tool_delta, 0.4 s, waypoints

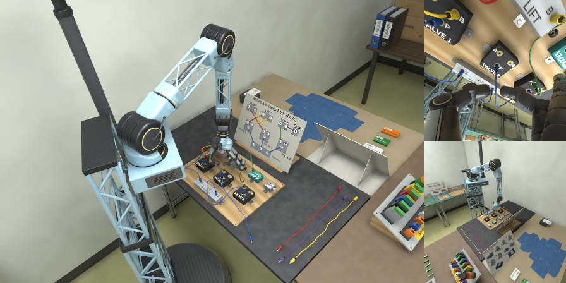R -89 1253 1228, -13 93 -34, 98 7 -19, 17, tips 0 -21 158, 30 119 162, 0 19 160, -30 117 163. Camera 1393, -7 66 75, 99 11 0

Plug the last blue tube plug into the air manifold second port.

R485502475505538485501t500500500i500505495m500499500r500507494
